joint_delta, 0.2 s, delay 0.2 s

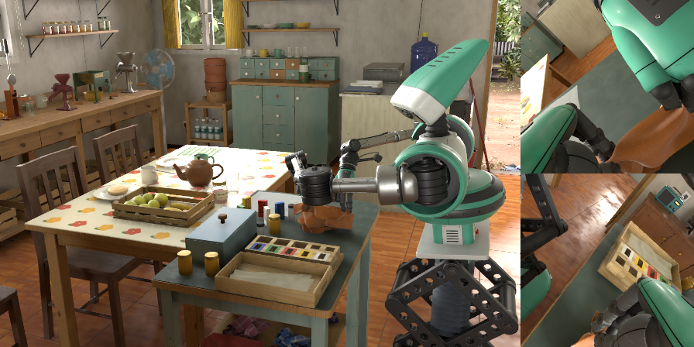R joints 75 79 -76 128 110 -61 -53, 346 -176 908, 1 -1 -100, -5 100 -1, 0, tips 14 37 125, 25 48 125, 4 49 126, -11 43 56, -22 42 51. L joints 89 6 -89 71 99 -54 -28, 486 -172 907, -1 0 -100, -3 100 0, 0, tips 13 -34 126, 22 -49 125, 6 -50 127, -10 -43 56, -22 -42 51. Torso joints 241. Base. Camera -79 1595 1594, 38 -88 -29, -92 -39 -2

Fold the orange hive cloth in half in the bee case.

R497435451499426550559500t503524490i495490496m501489494r500500500l501500500 L470565492554487517482499t504470488i499508495m499515492r500500500l500500500 T501 B500500500
